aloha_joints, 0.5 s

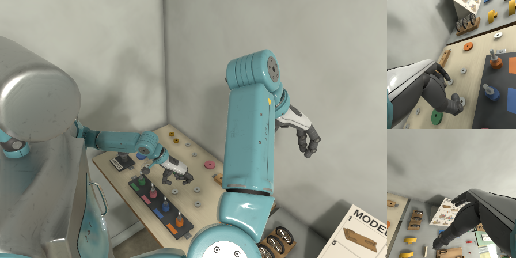R joints 102 6 -55 75 51 -108 53, 552 -30 1295, 0 0 -100, 100 0 0, 96, tips 15 -12 123, 21 106 124, 4 106 125. L joints -9 43 -6 125 29 -64 19, 379 298 876, 0 0 -100, -98 18 0, 25, tips 16 -19 107, 16 -74 108, 7 -43 74. Torso joints 372. Base. Camera 261 -415 1670, 19 79 -59, 98 -22 3
[-0.155, 0.746, -0.103, 2.185, 0.502, -1.124, 0.323, 0.26, 0.016, -0.019, 0.107, 0.016, -0.074, 0.108, 0.007, -0.043, 0.074, 1.780, 0.101, -0.961, 1.305, 0.895, -1.890, 0.929, 1.00, 0.015, -0.012, 0.123, 0.021, 0.106, 0.124, 0.004, 0.106, 0.125, 0.372, 0.000, 0.000, 0.000]

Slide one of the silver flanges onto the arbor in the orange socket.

[0.096, 0.619, -0.307, 1.929, 0.469, -1.072, 0.208, 0.24, 0.016, -0.020, 0.106, 0.017, -0.071, 0.108, 0.006, -0.043, 0.074, 1.780, 0.101, -0.961, 1.304, 0.896, -1.890, 0.928, 1.00, 0.015, -0.012, 0.123, 0.021, 0.106, 0.124, 0.004, 0.106, 0.125, 0.372, 0.000, 0.000, 0.000]
